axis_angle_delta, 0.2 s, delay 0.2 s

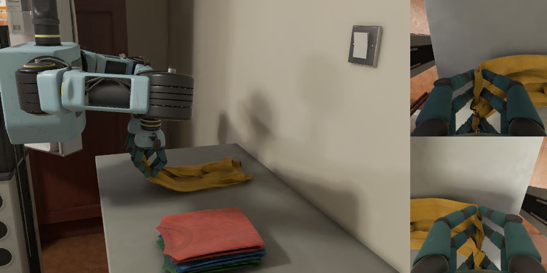R 298 -44 864, -7 2 -100, -99 -16 7, 0, tips 19 -10 128, 19 6 128, -19 8 129, -19 -9 129. L 282 73 865, -6 -4 -100, 99 16 -7, 1, tips 19 10 128, 19 -7 128, -19 -10 128, -19 8 128. Base. Camera 233 -1050 1292, 22 93 -30, 98 -22 2

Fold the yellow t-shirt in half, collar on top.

right position: 0.4 0.1 5.4; rotation: -0.18 0.98 0.05 4.5; thumb: 0.0 1.7 -0.8; index: 0.0 -2.3 -1.5; middle: 0.0 -2.7 -1.7; ring: 0.0 2.6 -1.6
left position: 0.3 0.1 5.3; rotation: -0.13 0.99 -0.07 4.3; gripper: 0.0; thumb: 0.0 -1.6 -0.8; index: 0.0 2.5 -1.5; middle: 0.0 2.6 -1.6; ring: 0.0 -2.5 -1.5
